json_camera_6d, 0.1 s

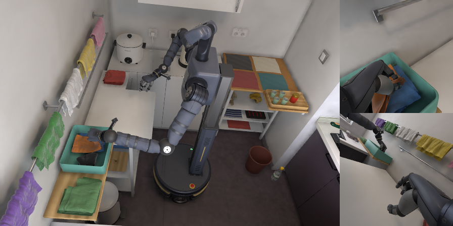R -195 -172 1837, -48 80 35, -60 0 -80, 35, tips 15 12 124, 15 81 125, 6 44 74, -10 40 66, -21 39 60. L -449 142 1497, -19 34 92, 93 36 6, 0, tips 15 -38 125, 17 -53 126, 6 -45 63, -10 -43 56, -22 -42 51. Base. Camera 1370, 9 -68 -73
{"right": {"position": [-0.195, -0.172, 1.837], "rotation": [0.647, 0.594, -0.478, -0.595, 0.002, -0.804], "gripper": 0.035, "thumb": [0.015, 0.012, 0.124], "index": [0.015, 0.081, 0.125], "middle": [0.006, 0.044, 0.074], "ring": [-0.010, 0.040, 0.066], "little": [-0.021, 0.039, 0.060]}, "left": {"position": [-0.449, 0.142, 1.497], "rotation": [0.314, -0.866, 0.390, 0.930, 0.364, 0.059], "gripper": 0.000, "thumb": [0.015, -0.038, 0.125], "index": [0.017, -0.053, 0.126], "middle": [0.006, -0.045, 0.063], "ring": [-0.010, -0.043, 0.056], "little": [-0.022, -0.042, 0.051]}, "base": [0.000, 0.000, 0.000]}

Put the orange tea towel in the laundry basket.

{"right": {"position": [-0.195, -0.172, 1.837], "rotation": [0.647, 0.594, -0.478, -0.595, 0.002, -0.804], "gripper": 0.035, "thumb": [0.016, 0.012, 0.124], "index": [0.015, 0.081, 0.126], "middle": [0.006, 0.044, 0.074], "ring": [-0.010, 0.041, 0.066], "little": [-0.021, 0.039, 0.060]}, "left": {"position": [-0.446, 0.145, 1.500], "rotation": [0.311, -0.867, 0.389, 0.933, 0.357, 0.051], "gripper": 0.000, "thumb": [0.018, -0.066, 0.113], "index": [0.022, -0.023, 0.112], "middle": [0.006, -0.045, 0.063], "ring": [-0.011, -0.042, 0.056], "little": [-0.021, -0.041, 0.051]}, "base": [0.000, 0.000, 0.000]}
